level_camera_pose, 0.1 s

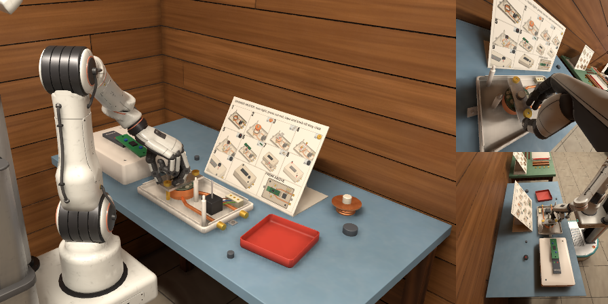R -185 706 1362, 0 100 2, 100 0 -3, 32, tips 21 40 176, 33 93 177, 9 93 177, -14 56 93, -31 57 82. Base. Camera 787, 1 41 91, 100 -2 0
R454676590500600502600500497032t500500500i500500500m500500500r500500500l500500500 B500500500

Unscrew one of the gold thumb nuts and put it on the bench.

R454677591500600500588500453032r500501501l500499502
